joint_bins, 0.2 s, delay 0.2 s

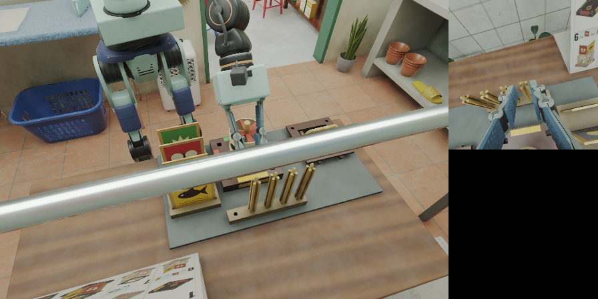R joints -31 44 -23 99 -26 4 -127, 706 99 1001, 63 -10 -77, -15 -99 0, 25. Torso joints 442. Camera 978 -85 1434, -58 26 -77, 42 91 -1

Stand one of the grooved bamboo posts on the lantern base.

129 135 127 125 128 125 130 45 128
